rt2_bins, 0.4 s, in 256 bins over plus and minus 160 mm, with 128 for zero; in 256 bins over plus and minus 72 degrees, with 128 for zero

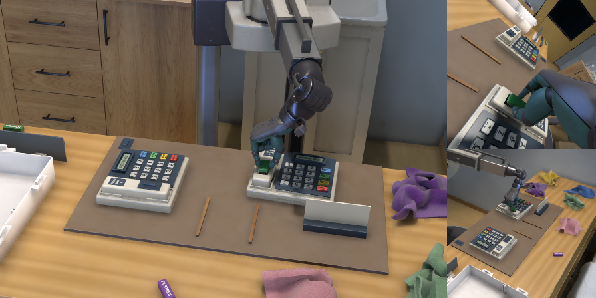R 655 -115 84, 1 4 -100, -36 -93 -4, 4, tips 15 29 122, 16 63 122, 7 33 70, -8 29 65, -17 31 57. Base. Camera 2026 -414 1025, -83 12 -54, 12 99 3

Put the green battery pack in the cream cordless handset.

0 128 128 123 128 128 128 255 128 128 128 128 128 128 128 128 128 128 128 128 128 128 128 128 128 128
